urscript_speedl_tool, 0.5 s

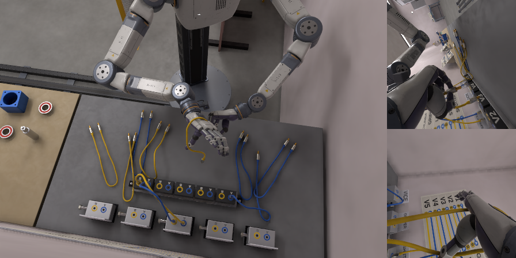R 29 912 291, -8 40 -91, 74 -59 -32, 96, tips 15 -36 107, 21 129 108, 4 130 109, -13 130 105, -31 124 84. L 51 1056 407, -46 33 -82, 87 1 -49, 0, tips 12 -36 106, 19 -56 109, 6 -45 63, -10 -43 56, -22 -42 51. Base. Camera 1184, -1 92 38, 100 1 0

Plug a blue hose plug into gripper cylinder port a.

speedl(in_tool([-0.005, 0.003, -0.002, 0.00, 0.00, 0.00]), a=5) # right
rq_move(0) # right
set_thumb([0.000, 0.000, 0.000]) # right
set_index([0.000, 0.000, 0.000]) # right
set_middle([0.000, 0.000, 0.000]) # right
set_ring([0.000, 0.000, 0.000]) # right
set_little([0.000, 0.000, 0.000]) # right
speedl(in_tool([0.000, 0.000, 0.000, 0.00, 0.00, 0.00]), a=5) # left
rq_move(254) # left
set_thumb([0.000, 0.000, 0.000]) # left
set_index([0.000, 0.000, 0.000]) # left
set_middle([0.000, 0.000, 0.000]) # left
set_ring([0.000, 0.000, 0.000]) # left
set_little([0.000, 0.000, 0.000]) # left
set_base([0.000, 0.000, 0.000])
